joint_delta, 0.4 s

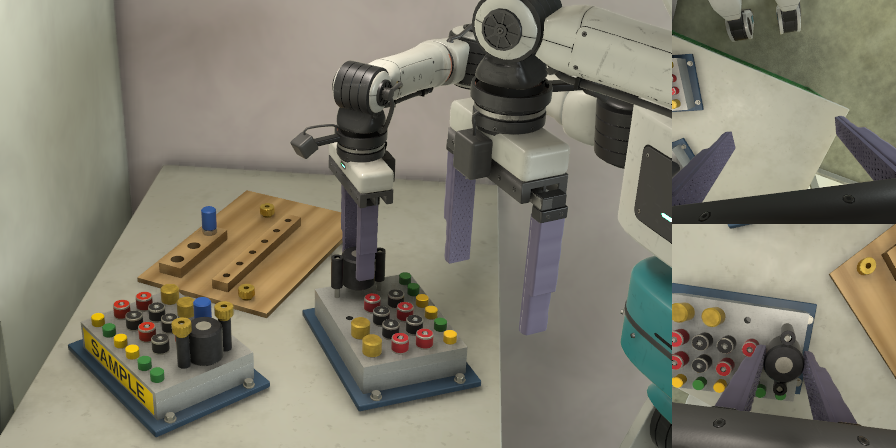R joints 85 83 -76 117 -87 98 39, 364 -396 108, 0 0 -100, -9 -100 0, 47. L joints 139 13 -111 74 -43 97 -125, 437 57 343, 0 0 -100, 0 100 0, 128. Torso joints 319. Base. Camera 946 826 894, -36 -80 -47, -91 40 1

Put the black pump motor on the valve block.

R489502495503491486499489 L500501500501500500500500 B500500500
